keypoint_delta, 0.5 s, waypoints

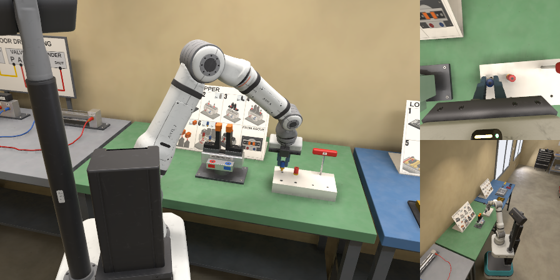R 282 594 1059, 8 94 33, 97 0 -24, 16. Base. Camera 678, 1 43 90, 100 -2 0

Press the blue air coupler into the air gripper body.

R384449459515501497484501504 B500500500
